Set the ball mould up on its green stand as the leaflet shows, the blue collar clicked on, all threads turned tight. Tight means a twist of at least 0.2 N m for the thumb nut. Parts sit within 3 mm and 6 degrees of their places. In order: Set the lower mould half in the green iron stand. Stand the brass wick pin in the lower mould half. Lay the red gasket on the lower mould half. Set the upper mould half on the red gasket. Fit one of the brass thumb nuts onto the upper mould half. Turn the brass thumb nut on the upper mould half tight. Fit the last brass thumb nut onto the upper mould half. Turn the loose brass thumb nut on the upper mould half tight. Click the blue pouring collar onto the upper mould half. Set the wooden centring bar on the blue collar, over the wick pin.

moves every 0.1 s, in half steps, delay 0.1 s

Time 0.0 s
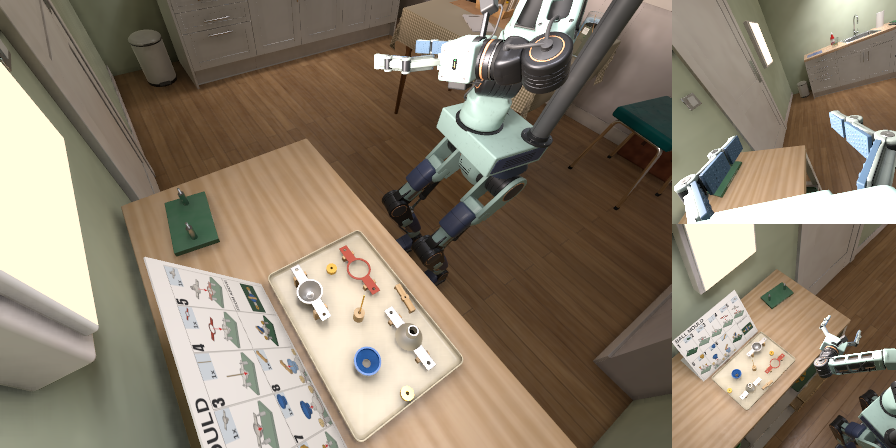C553 R535576420429526565569512571138e616523449

hold
R500496500
R500486500e500486500
R500472500e500470500
R500460500e500460500
R500452500e501458503
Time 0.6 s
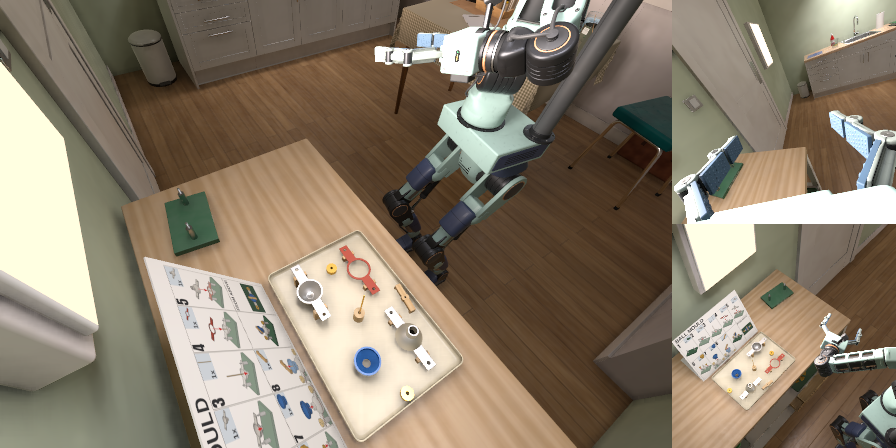C553 R535571421429526565569512571138e616520449

R500448500e501456503
R500454500e499456502
R500458500e500458500
R500460500e500460500
R500458500e500460500
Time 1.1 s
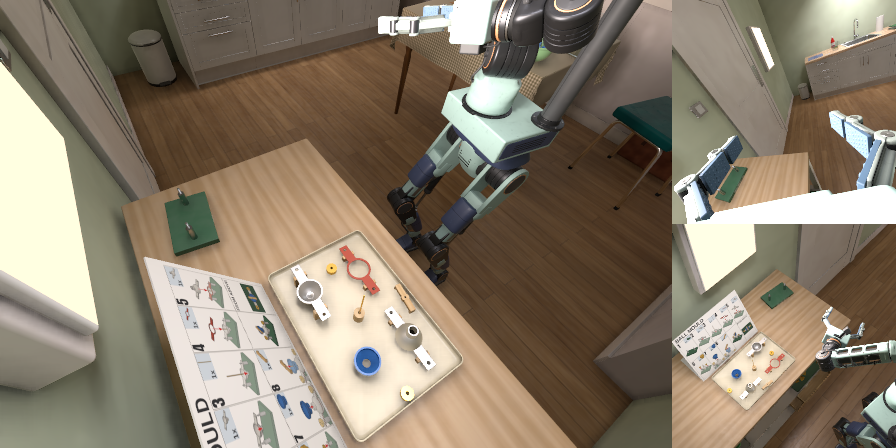C553 R535559421429526565569512571138e616508450

R500460500e500460500
R500462500e501460498
R500462500e501460498
R500460500e500460500
R500460500e500460500
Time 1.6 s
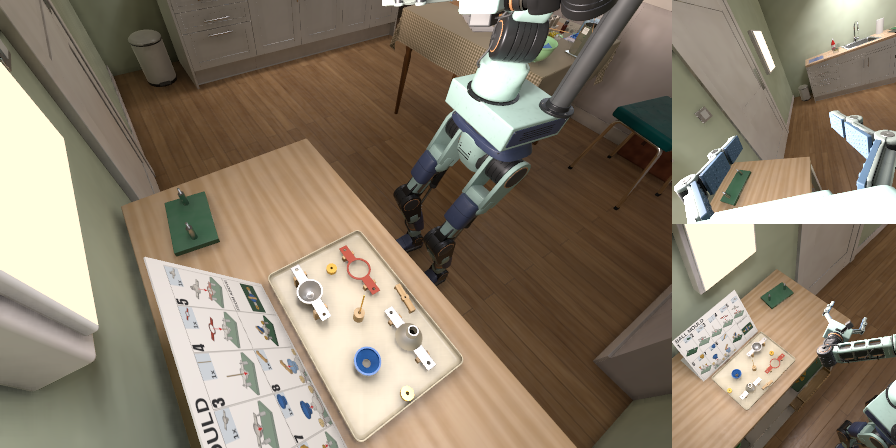C553 R535548420429526565569512571138e616498450

R500464500e499460497
R500474500e499460495
R500488500
hold
hold
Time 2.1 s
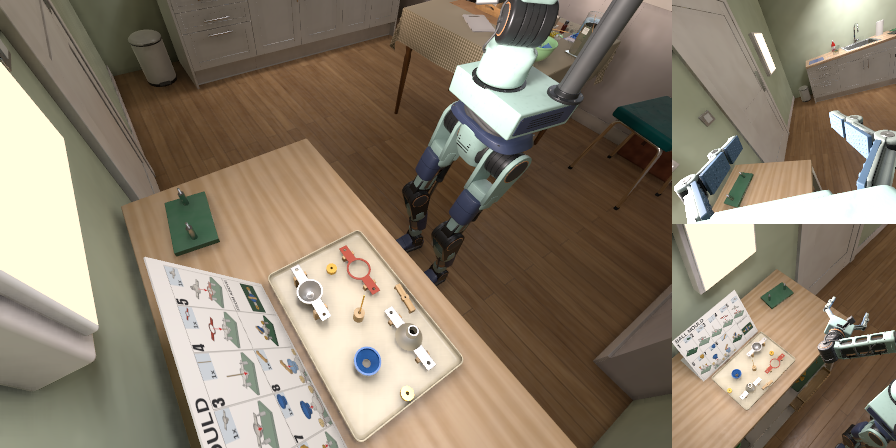C553 R535541421429526565569512571138e616488449

hold
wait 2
R498504499498500499500
R497522498493500496500
R495550497482502491500
R497580493472504485500
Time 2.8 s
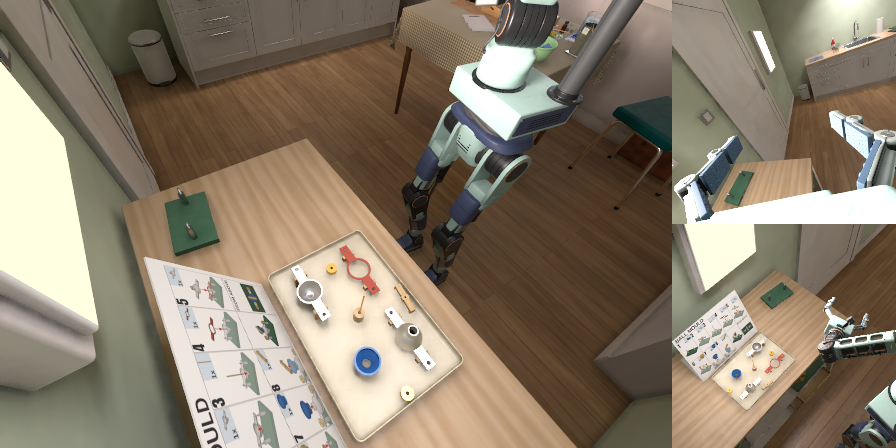C553 R535543420429528565569512571138e615488449

R501606487460506481500
R508628479450512479500
R517640468439520477500
R528642454429528474500
R536636440422536474500e480500507
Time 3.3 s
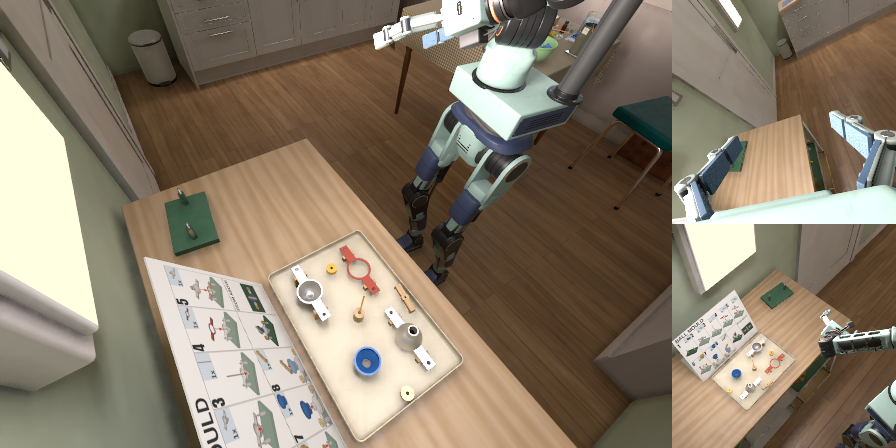C553 R536573416442562553579526556138e613489447

R535620426417544478500e478500510
R530600415416552480500e480500509
R520574407420556482500e483500509
R506550408422560486500e483500509
R491530418430560488500e485500510
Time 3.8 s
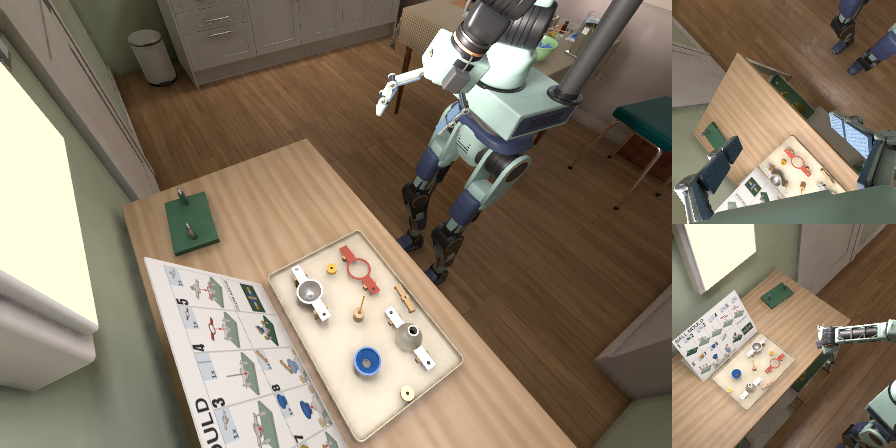C553 R544603395470595511595531493138e608489447

R477512430438558491500
R468500444448552494500
R470494461458540496500
R475494476472528497500
R482494487484518500500
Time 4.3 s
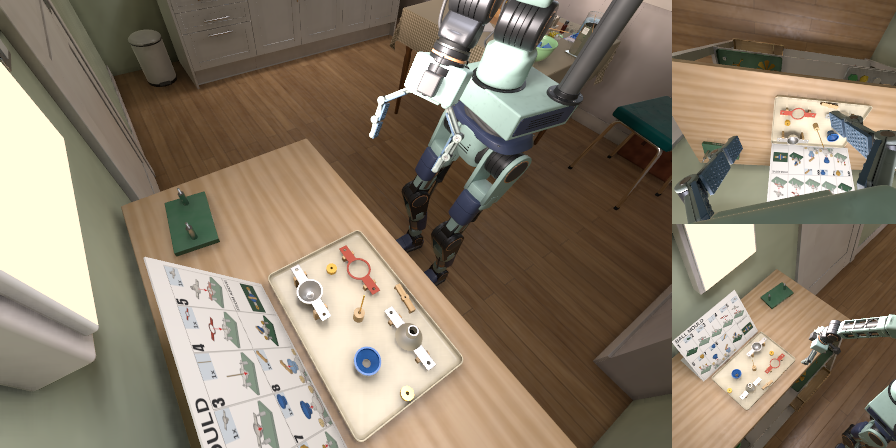C553 R538607378473593474578505438138e604490448

R492498493493508500500
hold
hold
hold
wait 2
B503498501
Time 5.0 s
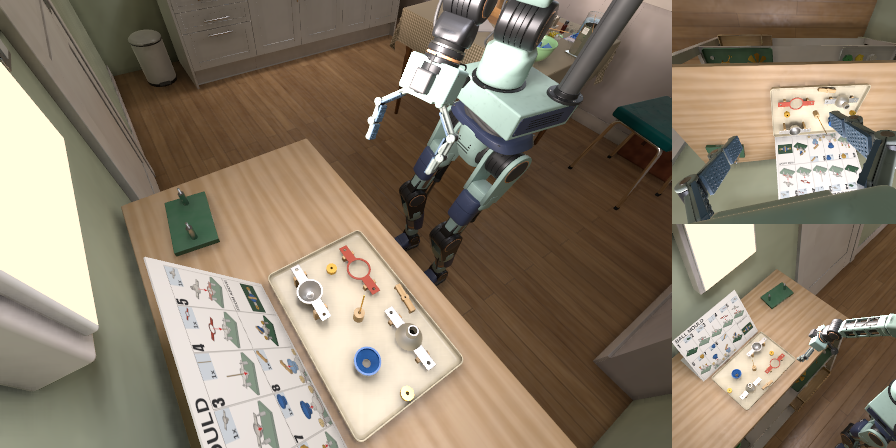C553 R536606376471591469573500431138e604490448

B512492505
B524483511
B535476515
B541472518
B543472518
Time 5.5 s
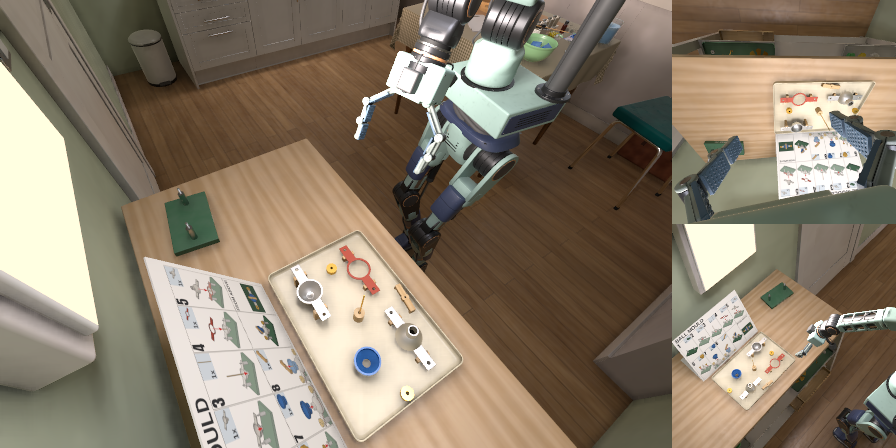C553 R528606376472591469574500433138e594490449

R500500500 B538474517
B531479514
B519487508
hold
B500500500
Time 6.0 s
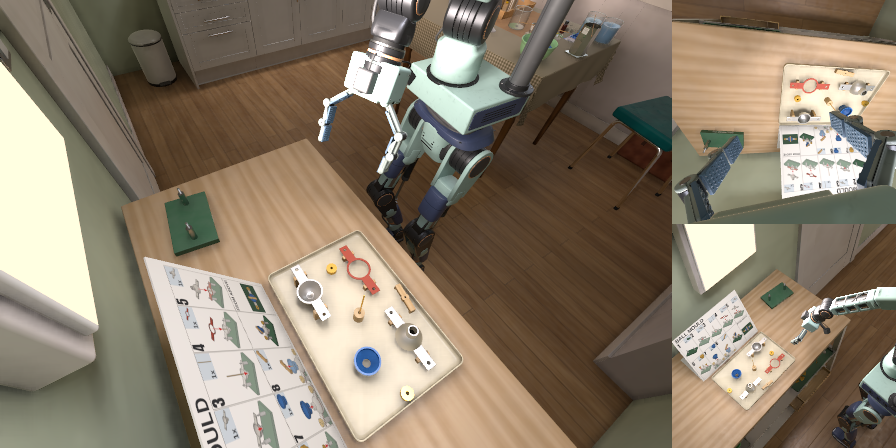C553 R511606375474591467578500438138e573490452

hold
B501499501
B503498502
B505497502
B505496502
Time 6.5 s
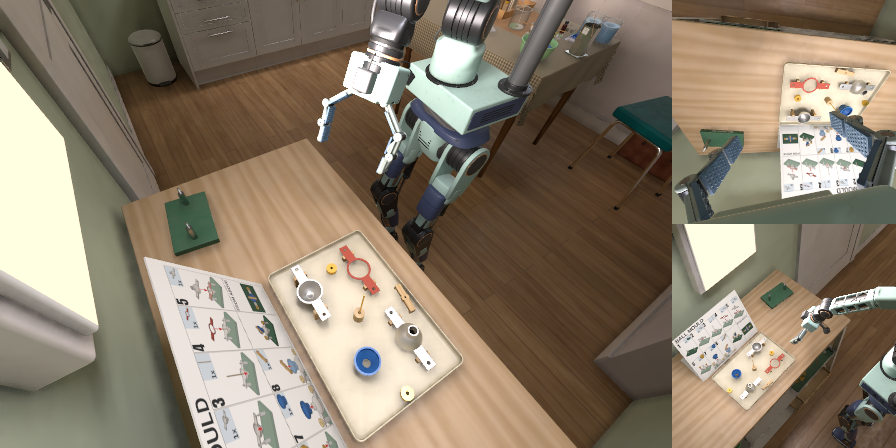C553 R511606375474591467578500438138e573490452

B506496502
B506496503
B507495503
B507495503
B508495504
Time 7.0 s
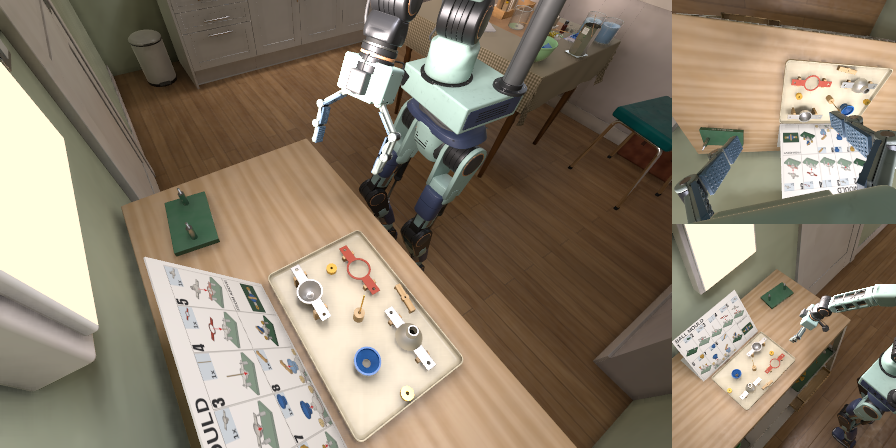C553 R508606374474591467579500438138e569490452

B508494504
B509494504
B509494503
B509494504
B508494504
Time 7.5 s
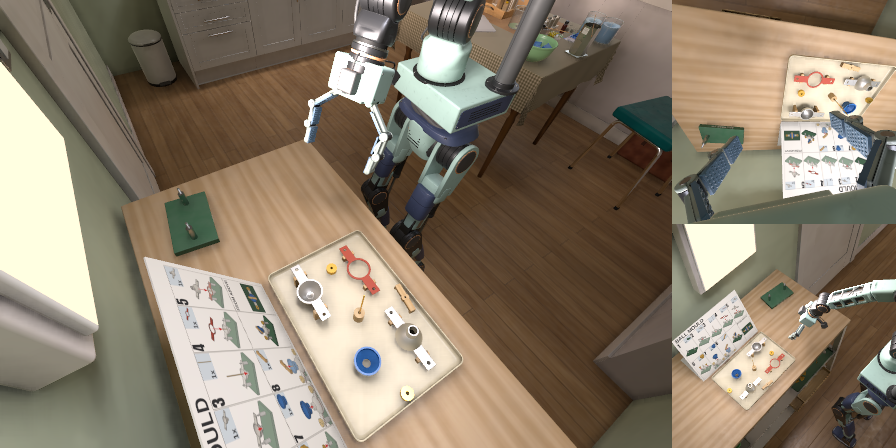C553 R504606374474591466580500440138e564490452

B508494504
B509494504
B509494504
B508494503
B508494503
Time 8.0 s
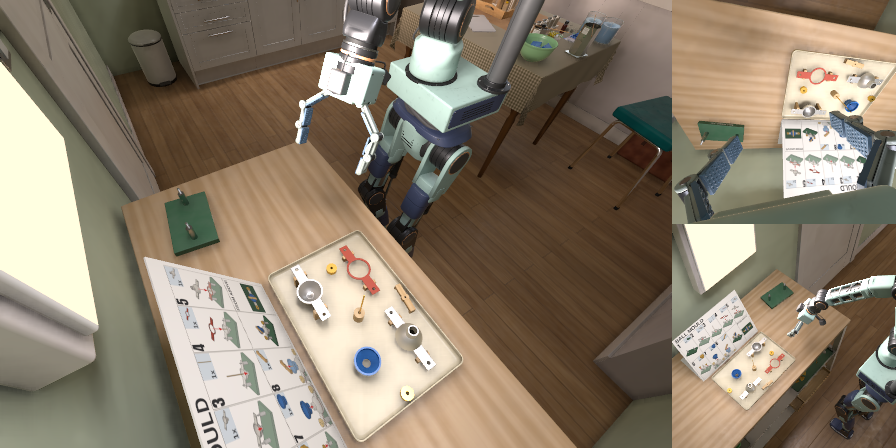C553 R500606373475591466581500441138e558490453

B508495503
B507495503
B506496503
B506496503
B505496503
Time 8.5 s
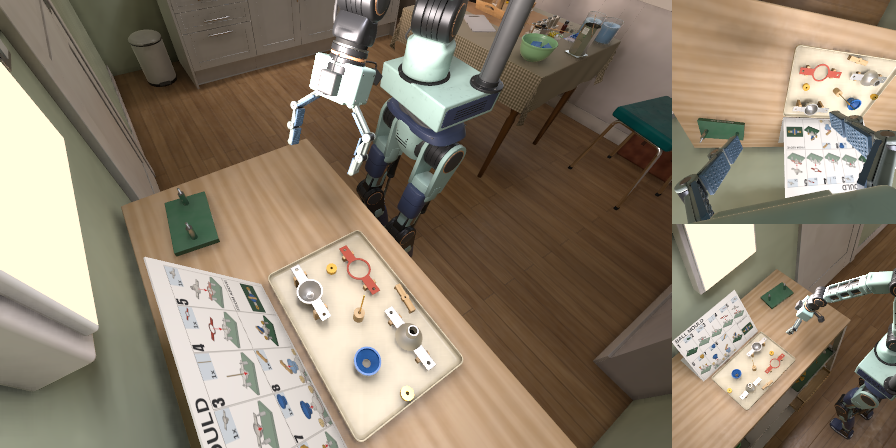C553 R496606373475591466581500442138e554490453

B504497502
B503498501
B503498501
hold
B501499501
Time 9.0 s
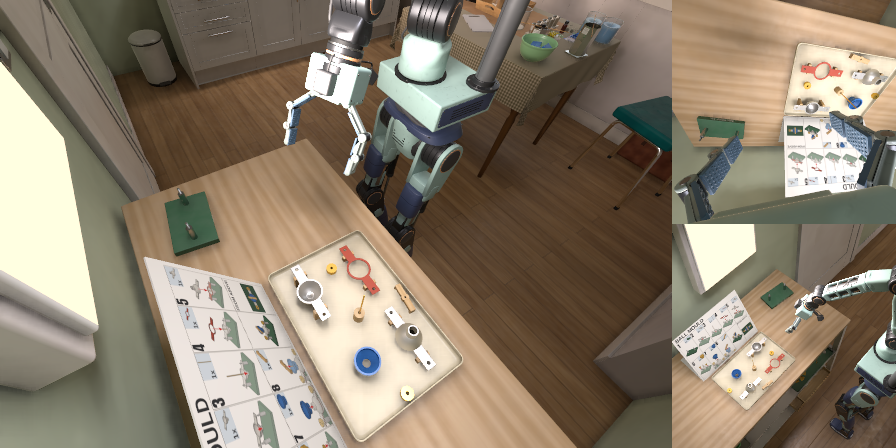C553 R494606372476591466582500442138e551490453

hold
B501500500
B502499500
hold
B502498501
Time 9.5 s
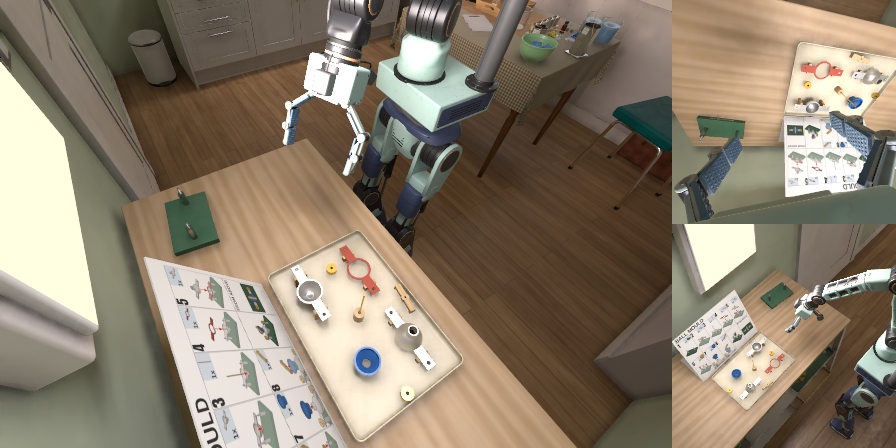C553 R494606372476591466582500442138e551490453

B503498502
B504498502
B504498502
B504497502
B504497502
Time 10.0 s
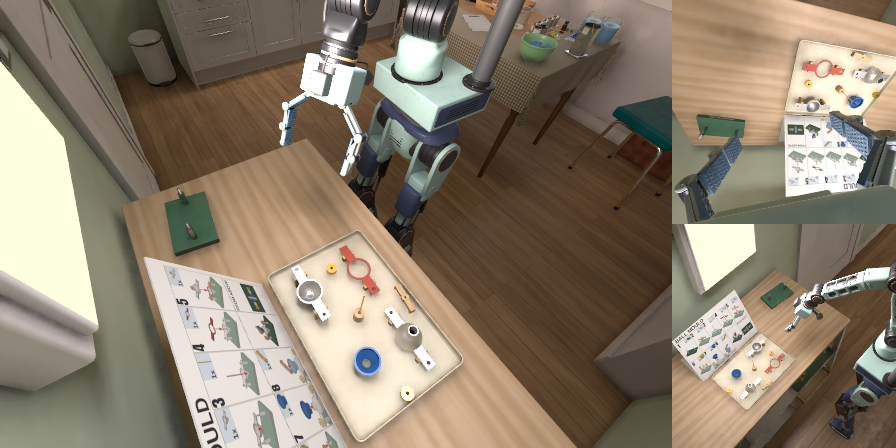C553 R492606372476591465582500443138e549490453

B504497501
B504497501
B504497502
B504497502
B503498502
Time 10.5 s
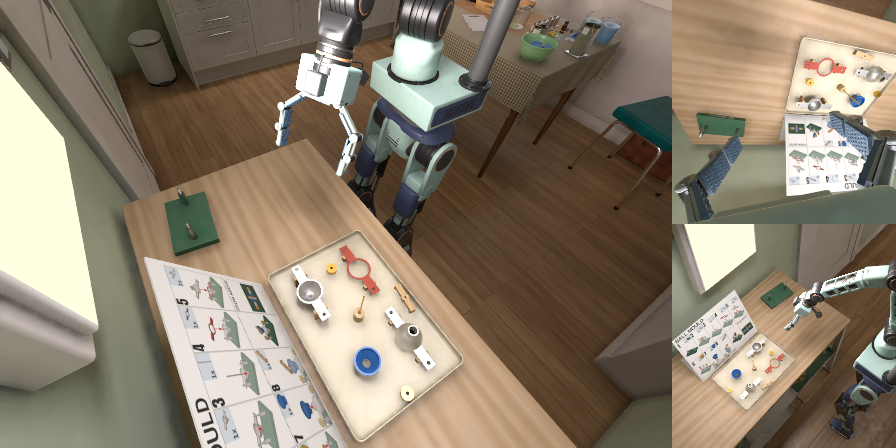C553 R490606372476591465582500443138e546490453

B503498501
hold
hold
hold
hold
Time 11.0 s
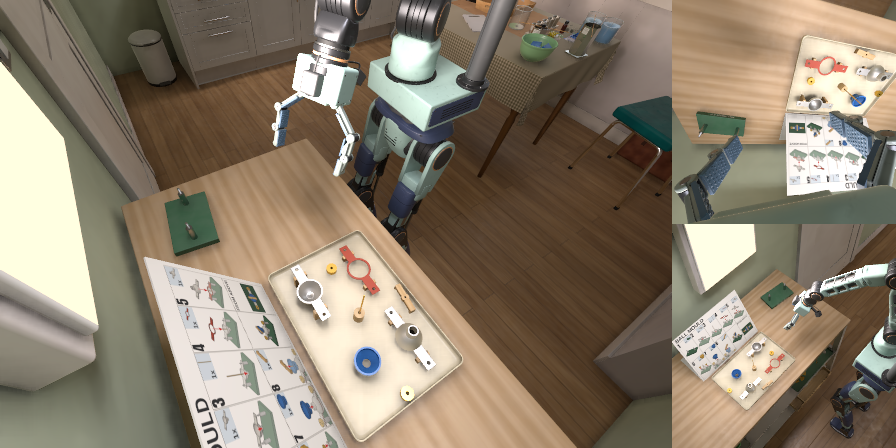C553 R489606371476591465583500444138e545490453

hold
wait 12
B499501500
B497502499
B496503498
B496503498
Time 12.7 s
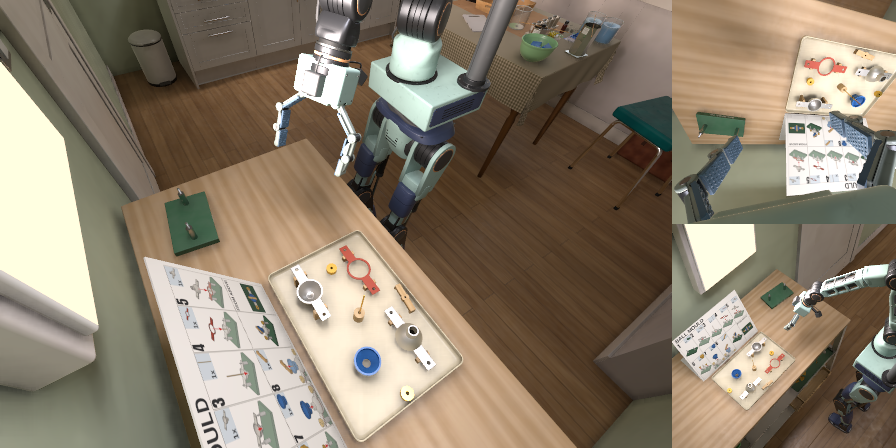C553 R490606372476591465582500443138e546490453

B500500500
R501506490
R499514476500498500500
R500528453500490500500
R505544431500480500500
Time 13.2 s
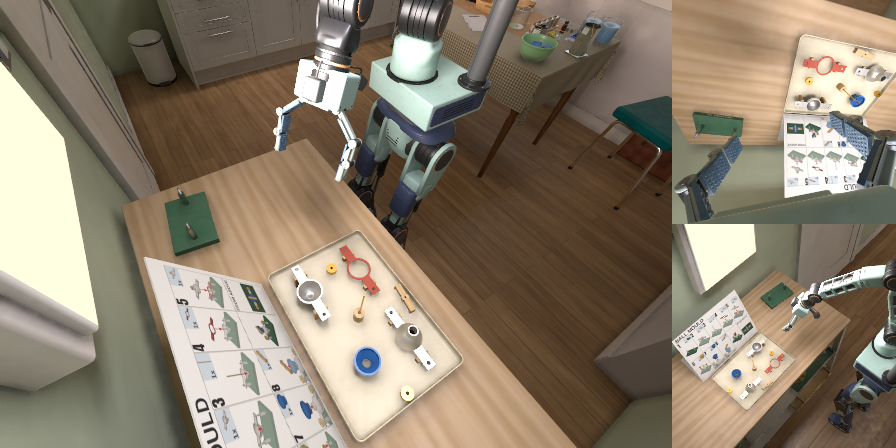C553 R490608368477591465583500445138e545491451

R501560420500472500500
R501568418498468499460
R503572419498468499460
R504574420497468500460
R504576423497466500460
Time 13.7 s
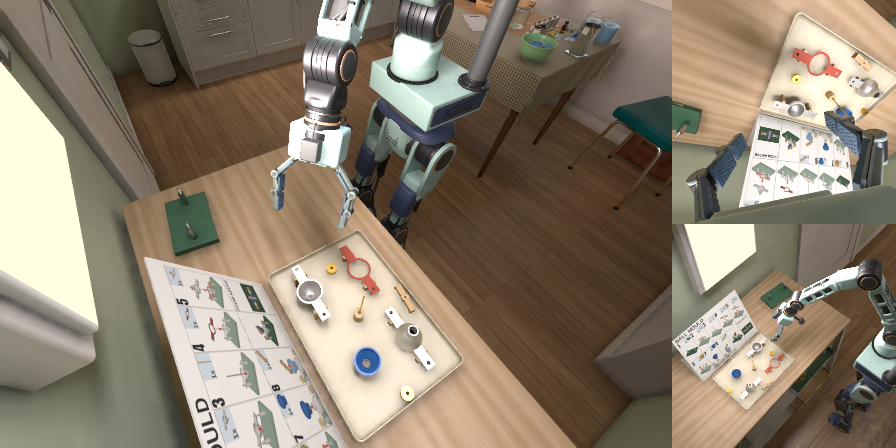C553 R491626347487591461595500469120e530501434

R502576429497468500460
R500572440497472500470
R501564452497478500500
R500548469499488502500
R501534483499494502500
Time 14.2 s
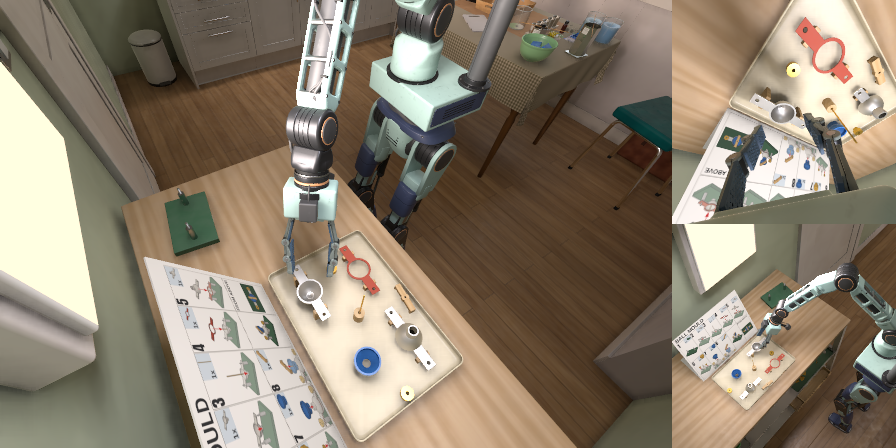C553 R491644330497591458600500493070e514519420

R502516491
R500506500
R500500500
hold
hold
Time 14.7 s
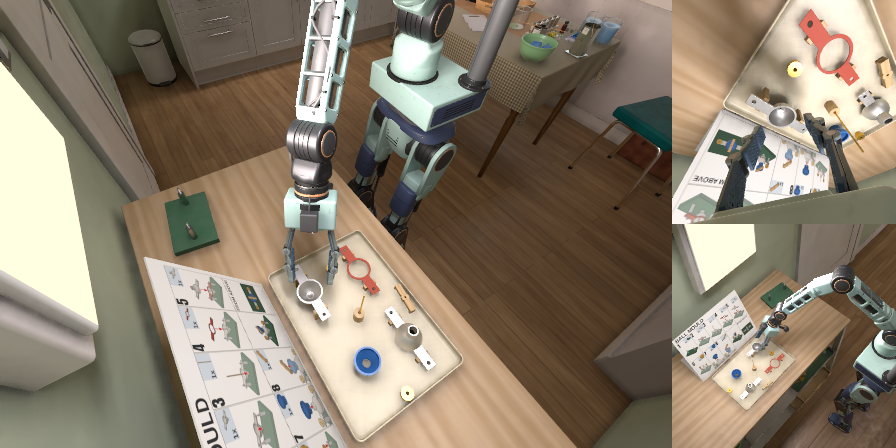C553 R491648329497591458600500495070e512523418

hold
R497512497
R495526493
R496538489500500497500
R497542487
R496534489
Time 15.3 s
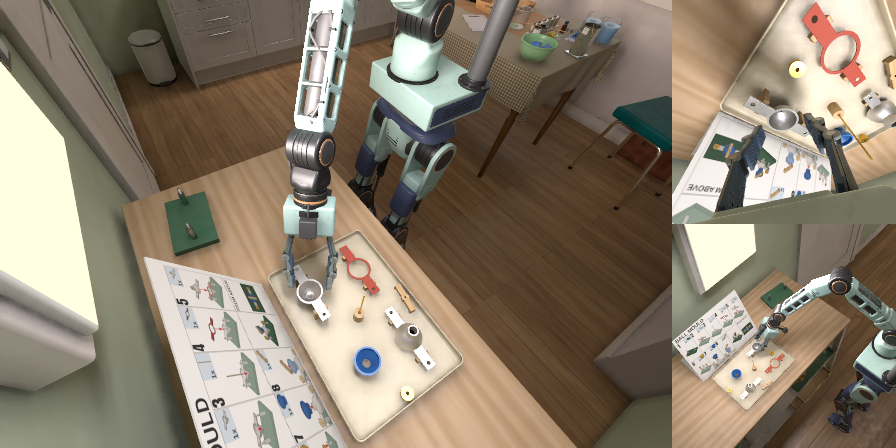C553 R490653327498591458600500495070e511527416

R499522492
R501510496
hold
hold
R500500500500500500460
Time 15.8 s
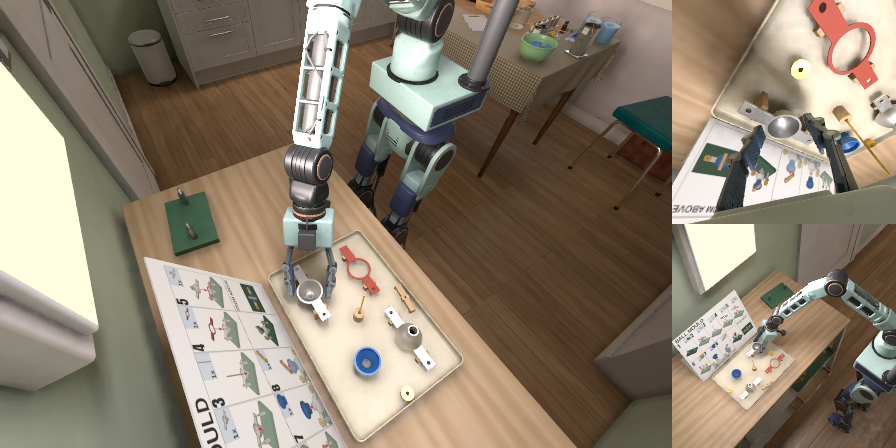C553 R490658326498591458600499495070e509532413

R500500500500500500460
R500500500500500500460
R500500500500500500460
R500500500500500500490
R500500500500500500490
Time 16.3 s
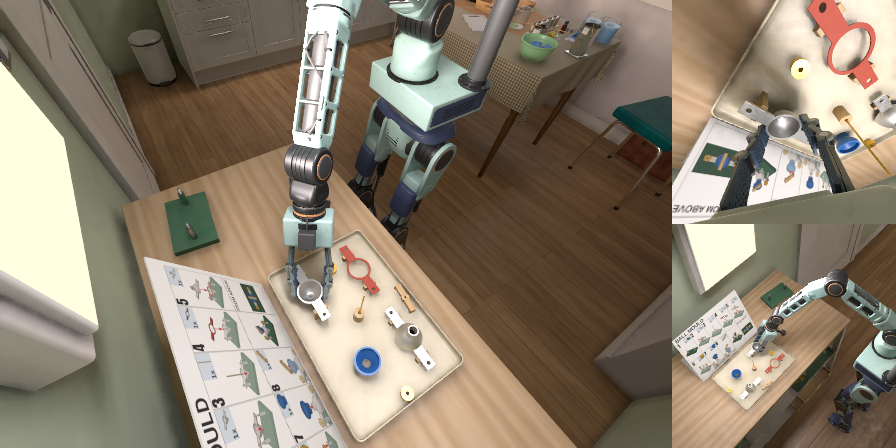C553 R490658326498591458600499495056e509532413

R500500500500500500490
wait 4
R500484500
R496466502
R480444512500502500500
R461432525
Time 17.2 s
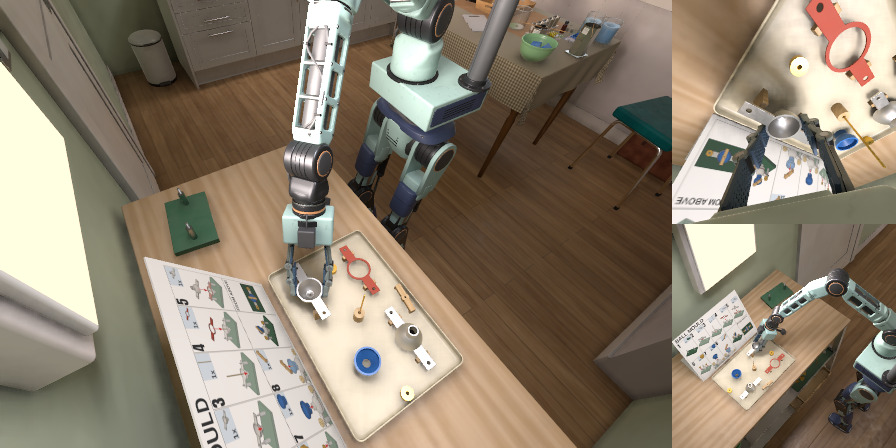C553 R490655326498591458600499495056e510530414

R438438540500502500500
R421454551500504500500
R414470556
R413480558500504500500
R410486558500504500500
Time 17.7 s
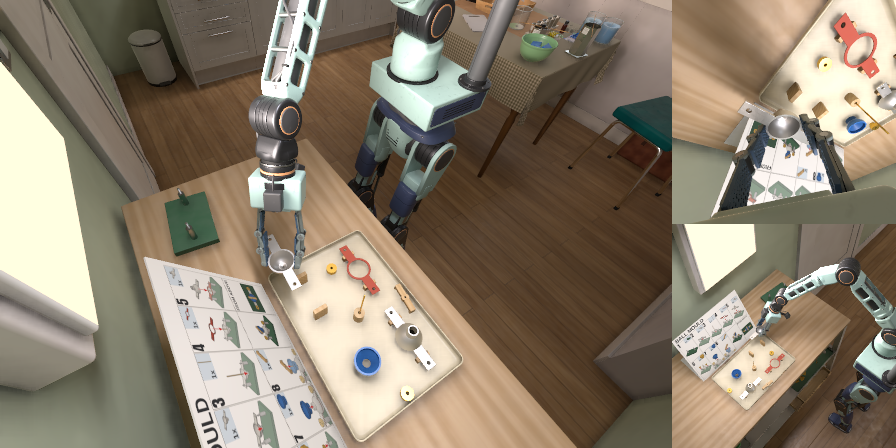C553 R473641337497591458600499492056e504522428

R410490558500504500500
R409496559500504500500
R409496559500506500500
R410498558500506500500
R410502561500504500500
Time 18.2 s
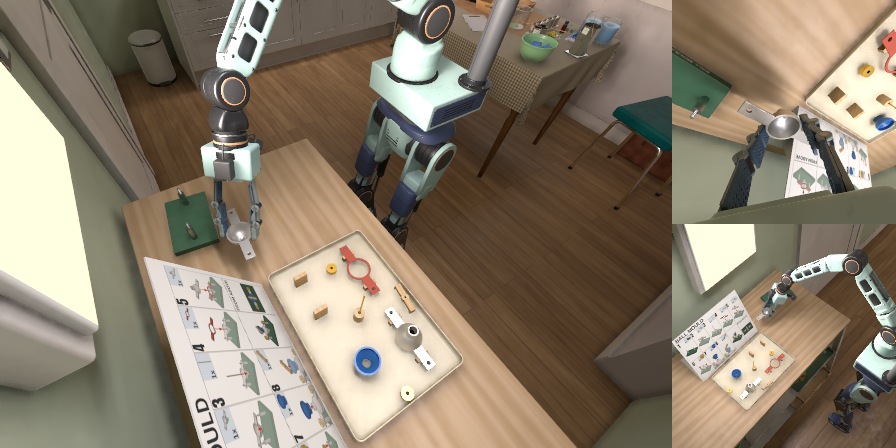C553 R449638353496591458599499488056e494525440

R410504561500504500500
R410504558500506500500
R410506558499506502500
R413508558499504502500
R420510553
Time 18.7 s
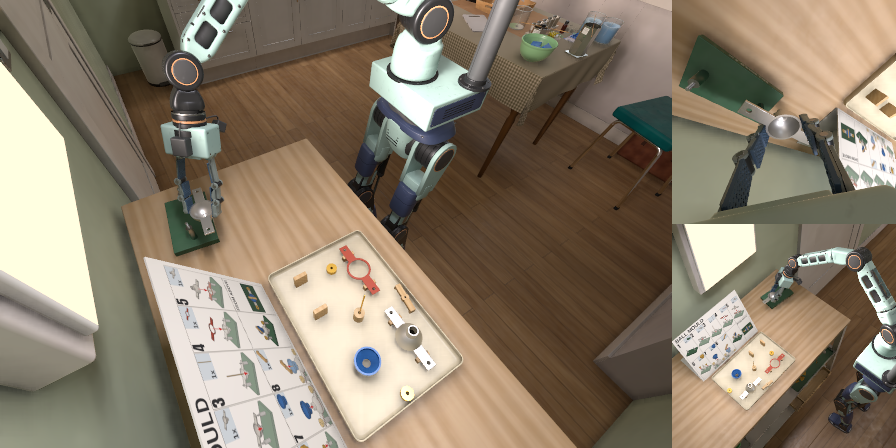C553 R425639369494591458599499483056e484532450

R432512544502502501500
R453516531
R472518518
R488520508
R496520502
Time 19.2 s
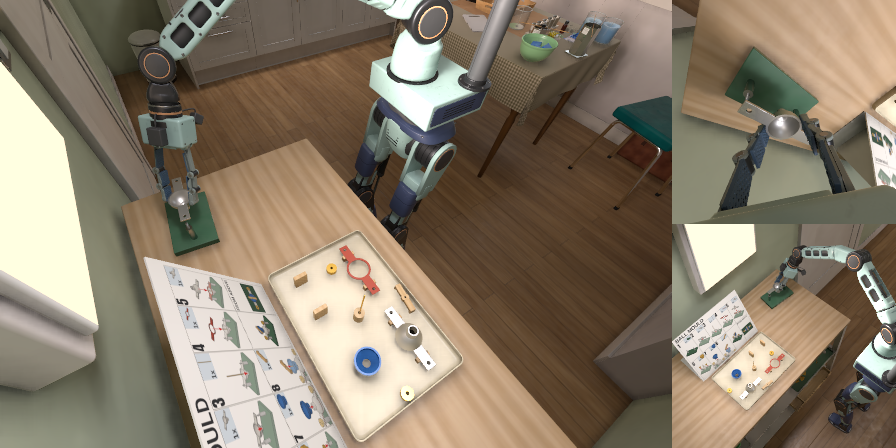C553 R409643380494591459598499482056e478542454

R501512498
hold
hold
R500500500
R500500500498500499500
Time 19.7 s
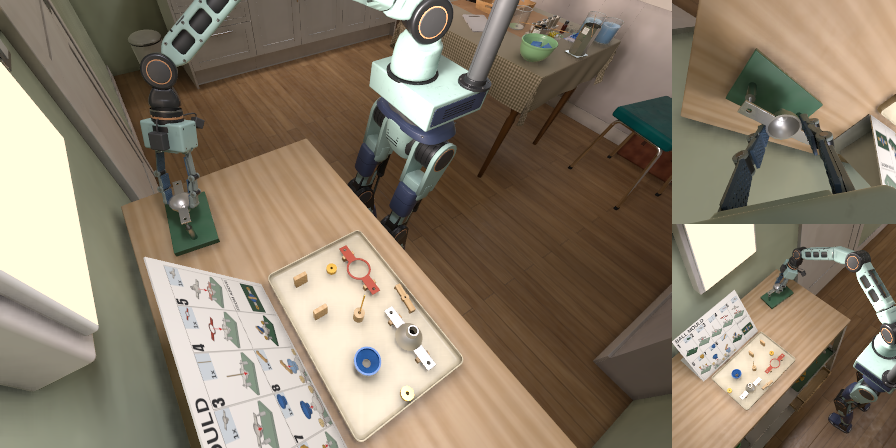C553 R409646380493591459598499482056e478544454

hold
hold
R498508499
R496514499
R496516499
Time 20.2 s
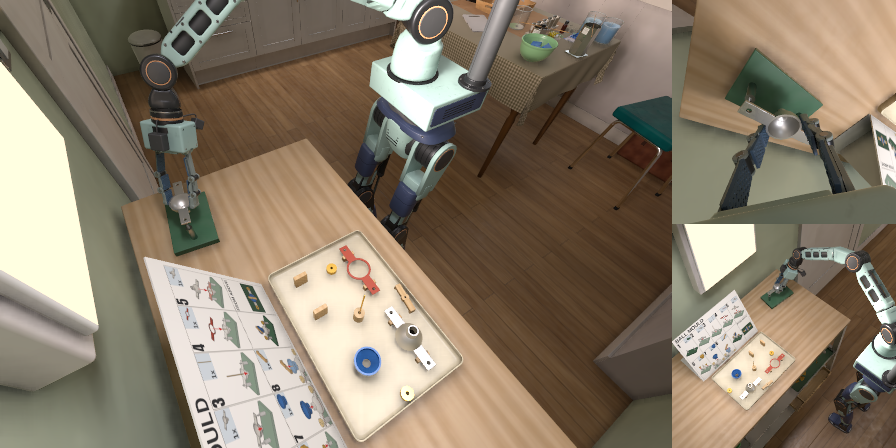C553 R408647380494591458598499482056e477545454

R496512499502500501500
R500516500
R501522498
R501522498
R500518500
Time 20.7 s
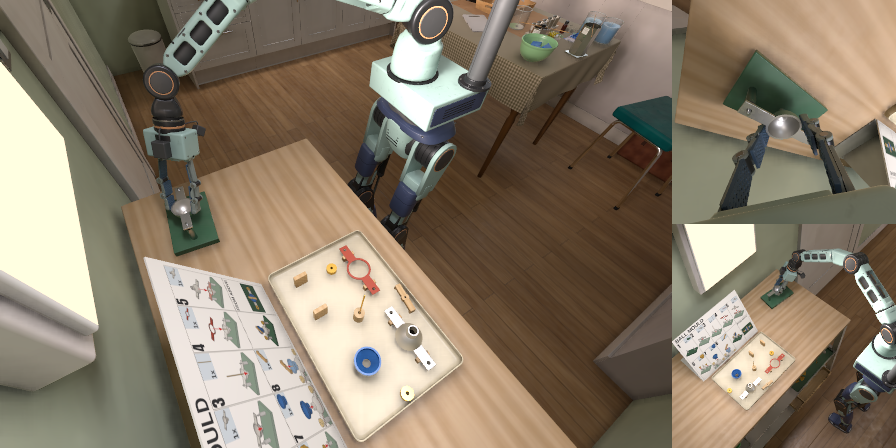C553 R408652379493591459598499482056e476548453

R500510500
hold
hold
R500502500500500500513
hold
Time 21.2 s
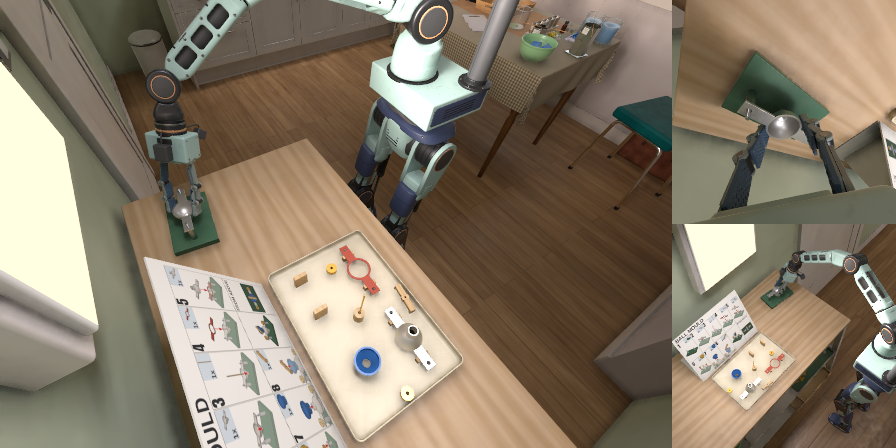C553 R408653379493591459598499482056e476549453

hold
hold
hold
hold
R502488507
R505474509
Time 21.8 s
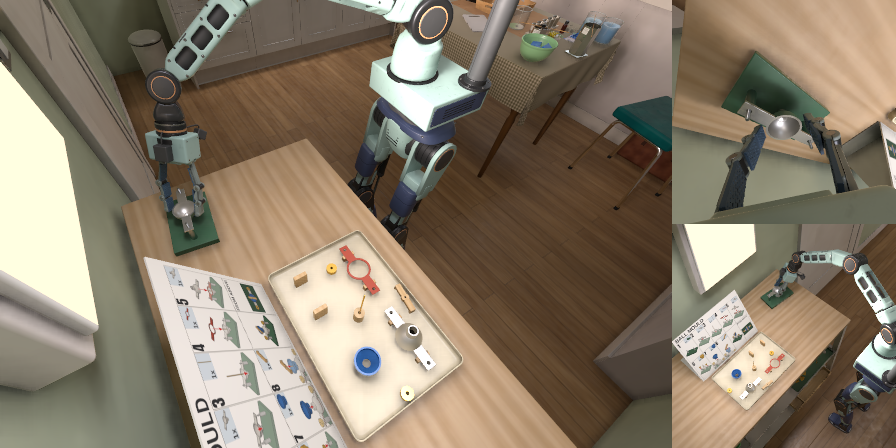C553 R408654380493591459598499482069e476549453

R519460505
R539454494500502500500
R562454476500504500500
R580456463501506498500
R588462454501508498500
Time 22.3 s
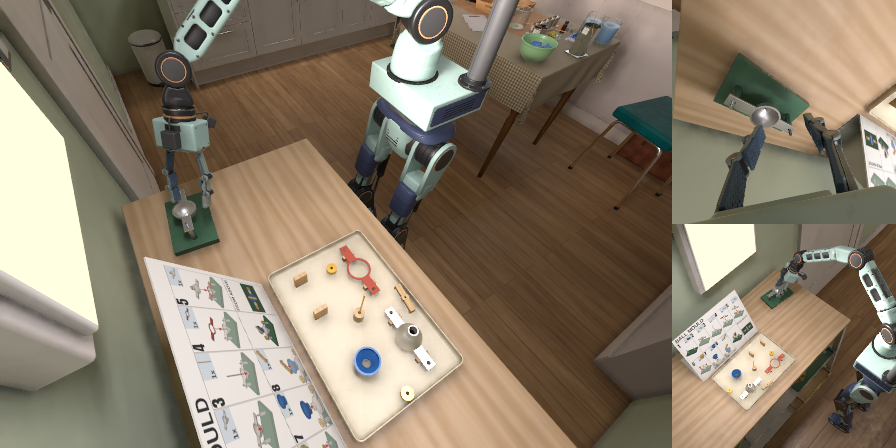C553 R418643377492591459598499480069e481537455

R591468451500510500500
R591474451500510500500
R592476449501510498460
R590478448501510498460
R590480448501510498460
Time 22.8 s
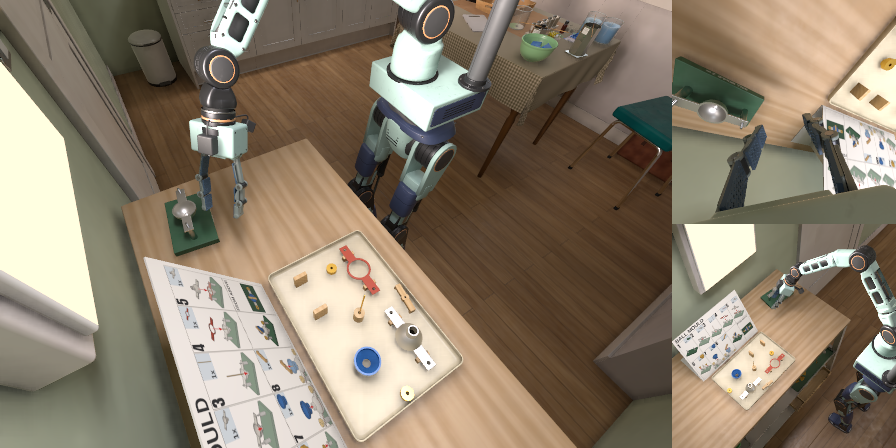C553 R443635364488591460596500471061e495520446

R590482448500510500465
R592484446500510500500
R593488445500510500500
R592490446501510498500
R593492448501510498500
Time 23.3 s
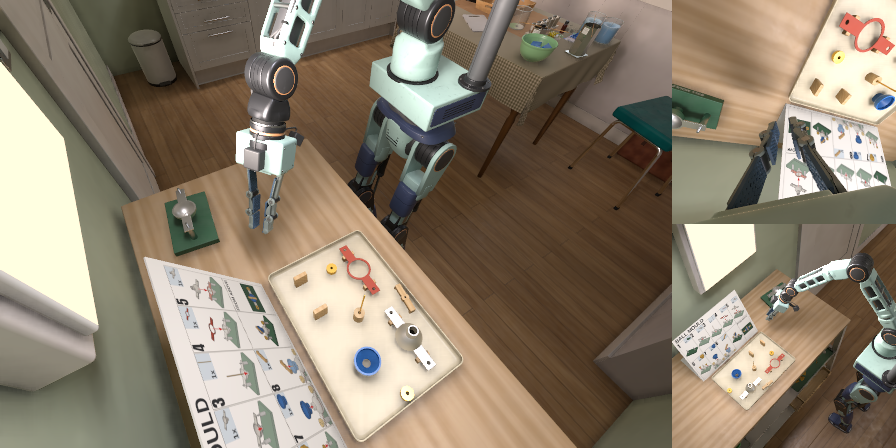C553 R467631349484591461592499461020e512511434

R592492446500510500500
R593494445500510500500
R590496445502510501500
R590498445502510501500
R591500443500510500500
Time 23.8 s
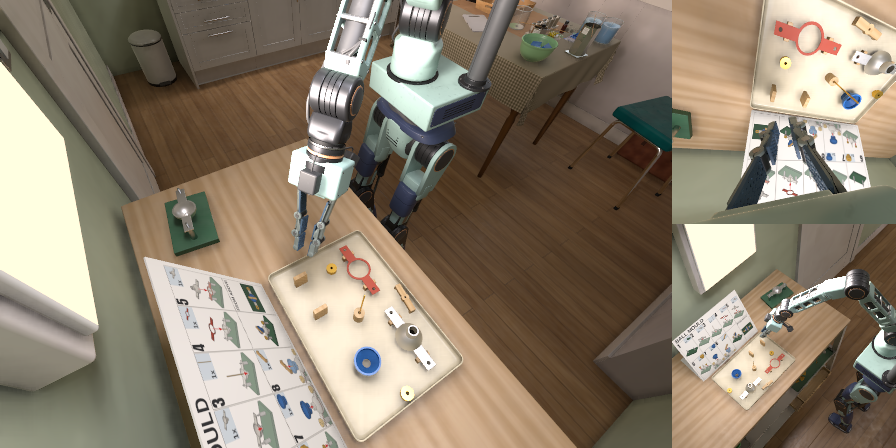C553 R492629335480591463588500453020e533508421

R593504445500510500500
R589506447500508500500
R579510452500506500500
R563510459
R542512472
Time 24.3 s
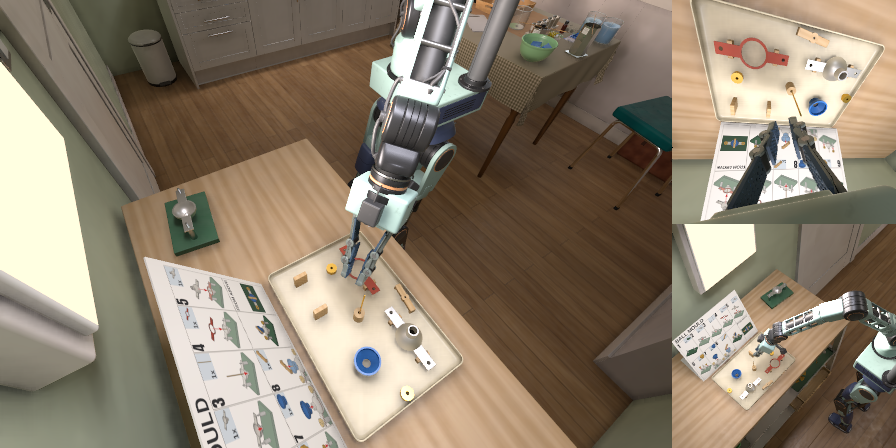C553 R515630320478591465584500446020e553512411

R524510484
R508506494500500500500
R503502497
R500500500
hold
hold
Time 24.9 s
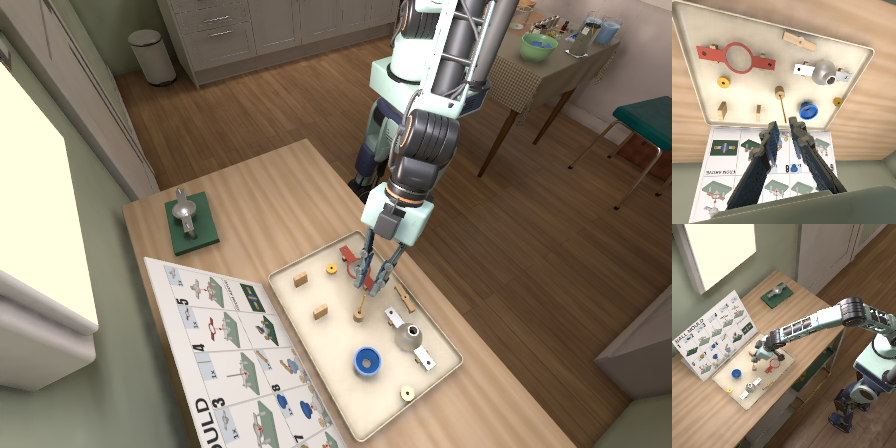C553 R519632317477591465584500446020e557515407

hold
R501512498
R504526495
R501536490
R495538488
R492532488
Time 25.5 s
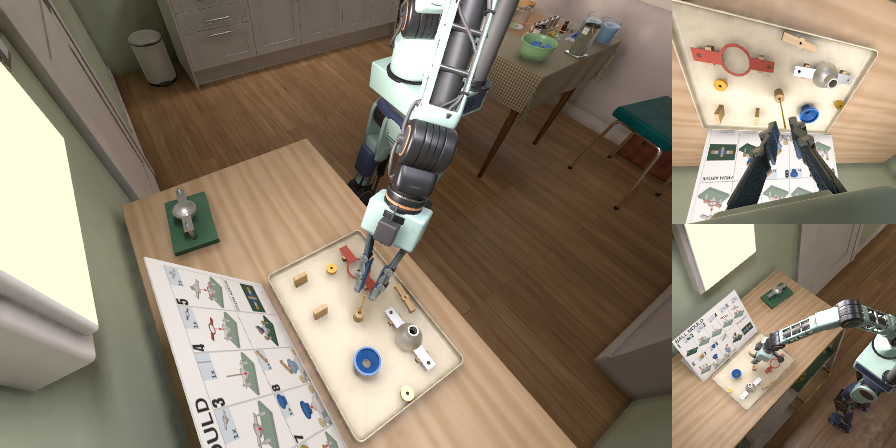C553 R520637316478591465584500446020e557518405

R494524492
R497512495
hold
hold
R499500502500502500480
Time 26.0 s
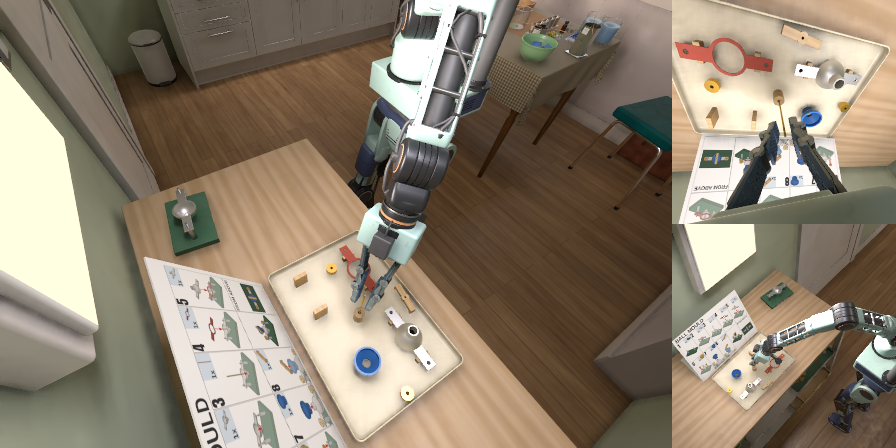C553 R518642314478591465584500446020e556522402

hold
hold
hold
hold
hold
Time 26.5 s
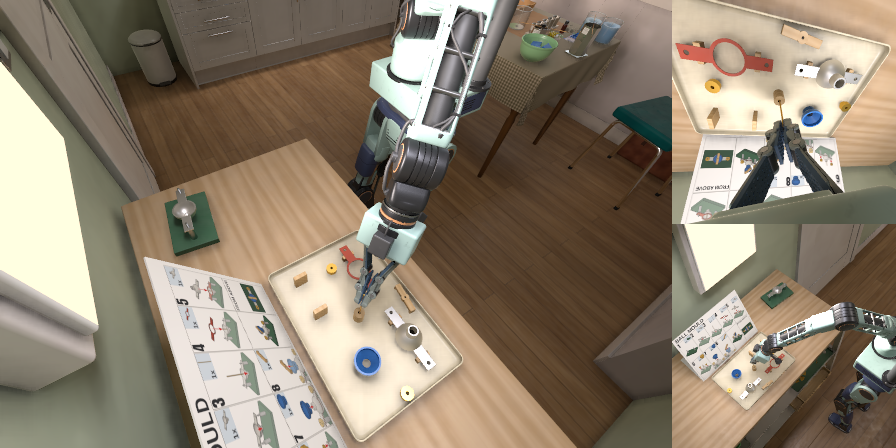C553 R518642314477591465584500445002e556522402

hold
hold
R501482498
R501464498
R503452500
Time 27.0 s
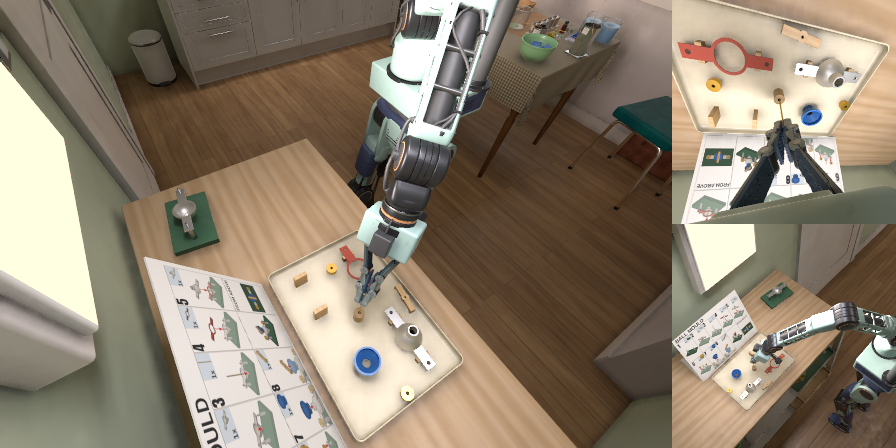C553 R518640314477591465584500445003e556521402

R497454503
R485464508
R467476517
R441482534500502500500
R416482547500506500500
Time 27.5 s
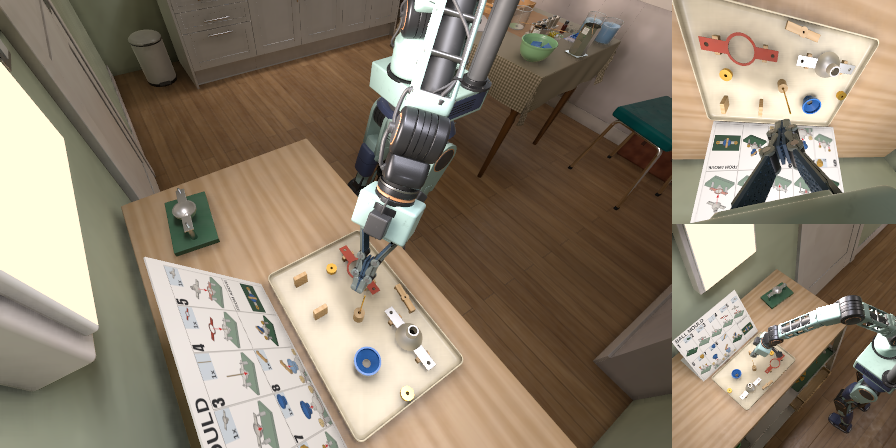C553 R514630317477591465584500445000e554515407

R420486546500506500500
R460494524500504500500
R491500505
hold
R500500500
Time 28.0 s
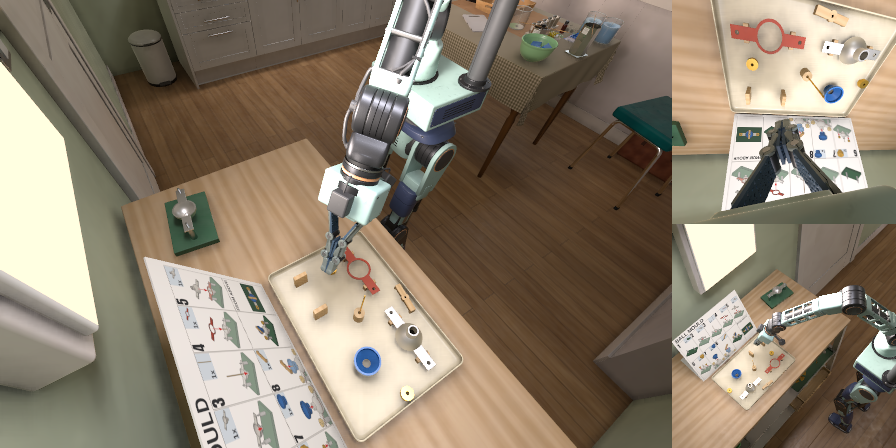C553 R501628324476591465581500442000e547512412

hold
R508500496
R519498493
R541500485500498500500
R563504477500496500520
